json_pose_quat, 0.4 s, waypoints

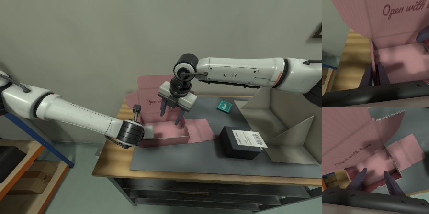R 516 -40 130, 16 12 -98, -51 -84 -19, 66. L 496 102 36, 57 6 -82, 9 -100 -1, 19. Base. Head 0 42. Camera 153 0 522, 74 0 -67, 0 -100 0
{"right": {"position": [0.516, -0.040, 0.130], "rotation": [0.082, -0.956, 0.274, -0.062], "gripper": 0.066}, "left": {"position": [0.496, 0.102, 0.036], "rotation": [0.017, -0.953, -0.044, -0.300], "gripper": 0.019}, "base": [0.000, 0.000, 0.000], "head": [-0.001, 0.734]}

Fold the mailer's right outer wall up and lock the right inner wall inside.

{"right": {"position": [0.521, -0.099, 0.121], "rotation": [0.026, -0.828, 0.559, -0.023], "gripper": 0.065}, "left": {"position": [0.496, 0.101, 0.035], "rotation": [0.015, -0.953, -0.045, -0.298]}}
